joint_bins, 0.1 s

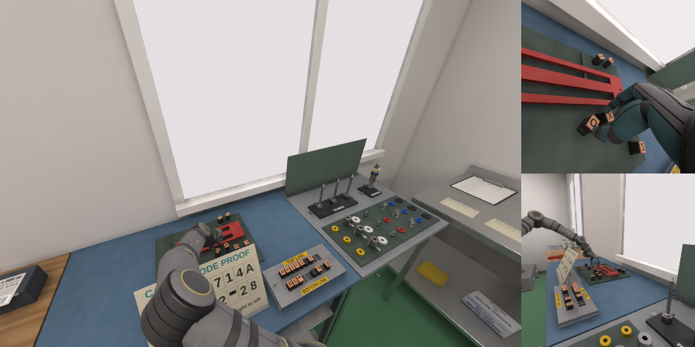R joints -54 55 -54 94 16 29 54, 572 47 70, 0 0 -100, 71 -70 0, 16, tips 13 19 104, 13 60 105, 5 36 62. Torso joints 586. Base. Head -26 31. Camera 20 119 742, 77 -38 -52, -45 -90 0

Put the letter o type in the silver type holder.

129 133 129 127 130 127 131 52 128 128 128 128 128 128 128 128 128 128 128 128 128 128 128
